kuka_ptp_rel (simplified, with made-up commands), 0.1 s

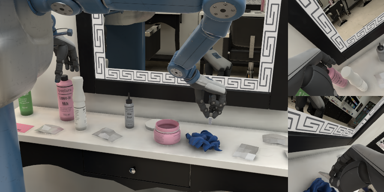R joints 50 95 -95 122 15 -63 120, 454 -670 132, 7 -8 -99, 56 -82 11, 0, tips 23 55 176, 33 72 177, 8 77 178, -14 59 80, -31 59 72. L joints 1 -6 -51 140 -34 -115 28, 414 -52 272, 0 0 -100, -100 0 0, 136, tips 21 15 175, 30 -148 177, 6 -149 178, -18 -150 173, -40 -147 146. Torso joints 559. Camera -984 -801 746, 90 26 -35, 27 -96 -1

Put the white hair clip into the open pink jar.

R: PTP_REL {A1 0.13, A2 -1.29, A3 1.04, A4 2.37, A5 1.39, A6 -4.61, A7 -3.49}
R: SET_ring({ring_x -0.2, ring_y 1.5, ring_z -1.0})
